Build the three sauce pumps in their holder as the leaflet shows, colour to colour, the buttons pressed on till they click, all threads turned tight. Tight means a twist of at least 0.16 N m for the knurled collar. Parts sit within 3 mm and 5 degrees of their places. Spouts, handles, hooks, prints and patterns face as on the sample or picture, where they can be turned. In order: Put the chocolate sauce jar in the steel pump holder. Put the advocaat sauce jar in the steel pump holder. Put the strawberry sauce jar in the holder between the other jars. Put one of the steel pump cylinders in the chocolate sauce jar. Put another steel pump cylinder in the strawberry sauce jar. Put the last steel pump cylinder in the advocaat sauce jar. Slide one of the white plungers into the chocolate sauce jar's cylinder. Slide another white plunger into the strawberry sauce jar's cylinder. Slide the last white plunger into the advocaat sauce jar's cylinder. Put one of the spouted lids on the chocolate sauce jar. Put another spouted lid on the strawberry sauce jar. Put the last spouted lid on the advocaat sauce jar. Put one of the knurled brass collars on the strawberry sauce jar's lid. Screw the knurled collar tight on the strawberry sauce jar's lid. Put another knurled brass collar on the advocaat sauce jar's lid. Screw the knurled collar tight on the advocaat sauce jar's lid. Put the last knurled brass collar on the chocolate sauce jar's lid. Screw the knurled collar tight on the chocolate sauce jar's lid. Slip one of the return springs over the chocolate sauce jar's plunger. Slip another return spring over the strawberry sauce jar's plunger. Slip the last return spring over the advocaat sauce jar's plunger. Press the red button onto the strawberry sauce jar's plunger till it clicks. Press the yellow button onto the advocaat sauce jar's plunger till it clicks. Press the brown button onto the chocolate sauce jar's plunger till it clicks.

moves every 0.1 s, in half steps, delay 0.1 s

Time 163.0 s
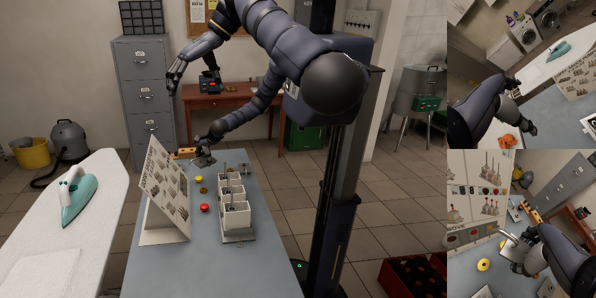C527 R473669544500600501432500573052t515512624i521580625m504580625r487580622l472575609e539618590 L483551427500600500599500512096t515512623i521394624m504394625r487393622l472396602e542533362

R503454433497436500500e478480518
R504454435500436500500e474480516
R506454434500436500500e472478513
R509454434498436501500e472478510
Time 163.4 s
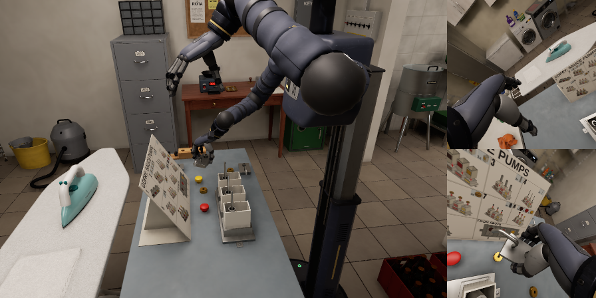C527 R474659529500600501405500533052t515512624i521580625m504580625r487580622l472575609e534614593 L483552427500600500599500512096t515512623i521394624m504394625r487393622l472396602e542533362

R510456433497436500500e469478507
R514458435499436498500e467478504
R519460434500436500500e466480499
R522464431500436500500e464482493
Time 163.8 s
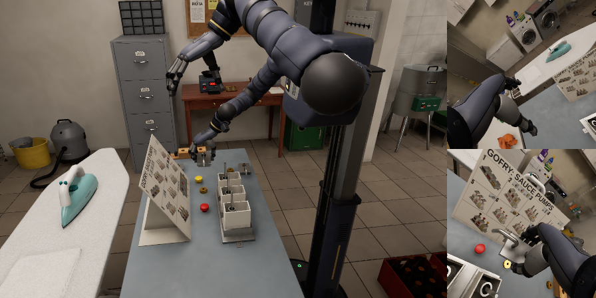C527 R476650515500600500401500484052t515512624i521580625m504580625r487580622l472575609e527609595 L483552427500600500599500512096t515512623i521394624m504394625r487393622l472396602e542533362

R526466430499436498500e463482489
R533468430499436498500e462484485
R540474429498436501500e461486480
R545480428498436501500
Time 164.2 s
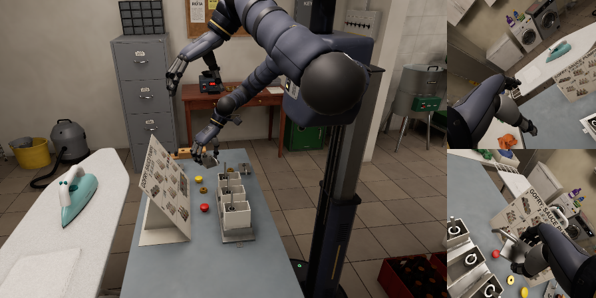C527 R482643499500600501420501440052t515512624i521580625m504580625r487580622l472575609e519605592 L483552427500600500599500512096t515512623i521394624m504394625r487393622l472396602e542533362

R550486429499436498500
R553490429499438498500
R560496428499438498500
R565504427500436500500
